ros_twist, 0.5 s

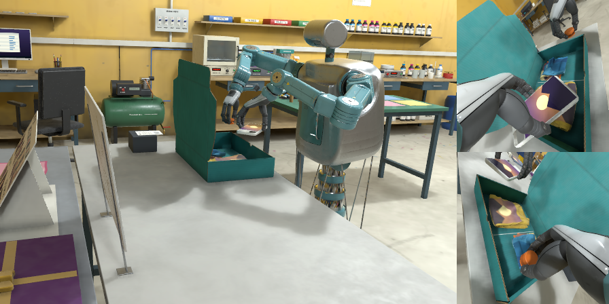R 465 -158 152, -1 0 -100, 79 62 -1, 25, tips 15 25 124, 21 65 125, 4 65 125. L 481 149 192, 0 0 -100, -76 65 0, 73, tips 15 -3 124, 21 -91 125, 4 -92 125. Base. Camera 1158 1754 568, -33 -91 -27, -94 33 5

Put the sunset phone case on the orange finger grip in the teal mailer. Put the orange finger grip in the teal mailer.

right_twist: {linear: {x: 0.032, y: 0.008, z: -0.100}, angular: {x: 0.00, y: 0.00, z: 0.21}}
right_gripper: {position: 0.011}
right_thumb: {thumb_x: 0.000, thumb_y: 0.000, thumb_z: 0.000}
right_index: {index_x: 0.000, index_y: 0.000, index_z: 0.000}
right_middle: {middle_x: 0.000, middle_y: 0.000, middle_z: 0.000}
left_twist: {linear: {x: 0.029, y: -0.038, z: -0.020}, angular: {x: 0.01, y: 0.01, z: -0.43}}
left_gripper: {position: 0.059}
left_thumb: {thumb_x: 0.000, thumb_y: 0.000, thumb_z: 0.000}
left_index: {index_x: 0.000, index_y: 0.000, index_z: 0.000}
left_middle: {middle_x: 0.000, middle_y: 0.000, middle_z: 0.000}
cmd_vel: {linear: {x: 0.000, y: 0.000}, angular: {z: 0.000}}
